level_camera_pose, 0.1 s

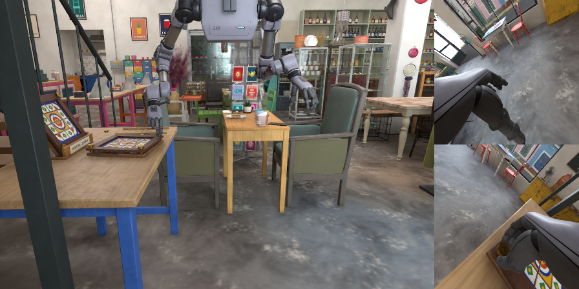R -305 323 1402, -1 100 0, 26 0 -97, 34, tips 15 23 125, 23 71 126, 5 71 125, -11 40 66, -27 37 59. L 388 179 1308, 0 100 0, -52 0 85, 96, tips 15 12 123, 26 -105 124, 5 -106 125, -16 -106 122, -40 -102 103. Base. Camera 1162, 0 27 96, 100 1 0
R424581601499600500526500403034t500500500i500500500m500500500r500500500l500500500 L597545577500600500448500585096t500500500i500500500m500500500r500500500l500500500 B500500500

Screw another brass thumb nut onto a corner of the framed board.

R424581600499600500560501420033i500501500
